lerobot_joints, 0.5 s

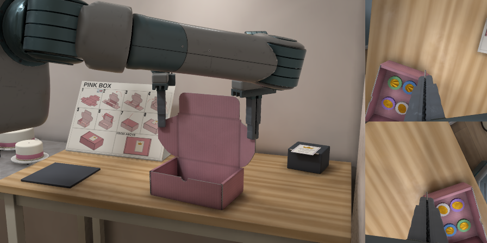R joints 78 34 -78 82 79 -93 -29, 701 -233 195, 1 0 -100, -97 25 -1, 2. L joints 93 21 -102 92 91 -79 22, 631 67 195, 1 0 -100, 75 66 1, 2. Torso joints 773. Base. Camera -368 -933 529, 72 66 -23, 67 -74 0
{"right_j1.pos": 78.3, "right_j2.pos": 34.1, "right_j3.pos": -77.8, "right_j4.pos": 81.8, "right_j5.pos": 79.0, "right_j6.pos": -93.4, "right_j7.pos": -29.1, "right_grip.pos": 2, "left_j1.pos": 92.9, "left_j2.pos": 21.5, "left_j3.pos": -102.4, "left_j4.pos": 92.3, "left_j5.pos": 91.5, "left_j6.pos": -78.5, "left_j7.pos": 21.9, "left_grip.pos": 2, "t1.pos": 773.0, "forward.pos": 0.0, "left.pos": 0.0, "turn_left.pos": 0.0}

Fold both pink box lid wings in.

{"right_j1.pos": 75.3, "right_j2.pos": 34.7, "right_j3.pos": -74.6, "right_j4.pos": 93.1, "right_j5.pos": 76.9, "right_j6.pos": -96.2, "right_j7.pos": 40.6, "right_grip.pos": 2, "left_j1.pos": 94.4, "left_j2.pos": 16.0, "left_j3.pos": -104.0, "left_j4.pos": 94.4, "left_j5.pos": 91.3, "left_j6.pos": -77.1, "left_j7.pos": 89.4, "left_grip.pos": 2, "t1.pos": 766.3, "forward.pos": 0.0, "left.pos": 0.0, "turn_left.pos": 0.0}
